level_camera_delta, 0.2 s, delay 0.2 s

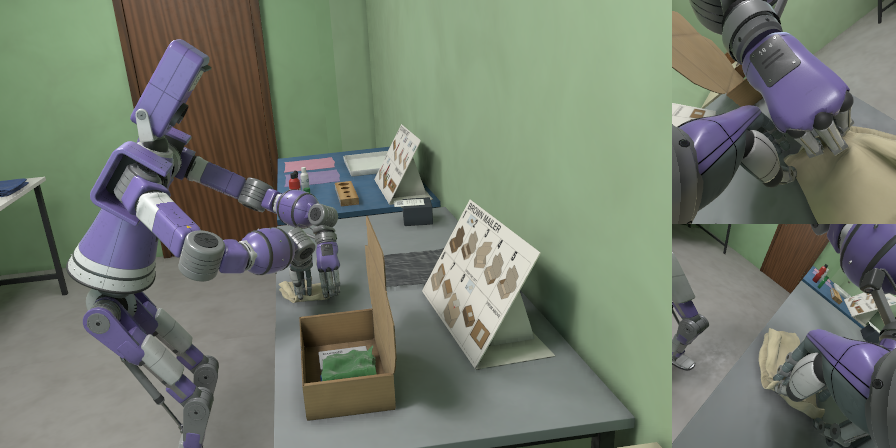R -175 754 1593, 0 100 1, -9 -1 100, 0, tips 15 39 124, 23 50 125, 5 50 126, -12 47 122. L -95 751 1595, 0 100 -1, -9 1 100, 27, tips 15 -26 124, 21 -67 125, 4 -68 125, -12 -68 121. Base. Camera 779, -3 33 95, 100 9 0

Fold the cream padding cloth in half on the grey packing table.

R500500500t504530485i496483491m500489494r500500500 L506474506500500500501t500501500i500499500m501500501r500500500 B500500500
